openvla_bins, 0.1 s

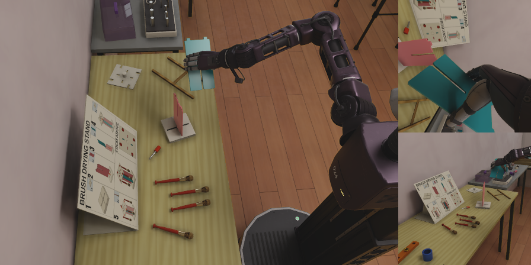R 2 -241 1277, -34 -11 93, -94 13 -32, 81, tips 13 -15 102, 18 93 103, 3 91 104, -11 93 100, -24 85 87. Base. Camera 1240, 5 -53 -84

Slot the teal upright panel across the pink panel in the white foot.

128 128 128 128 128 128 251 128 128 128 128 128 128 128 128 128 128 128 128 128 128 128 120 137 128
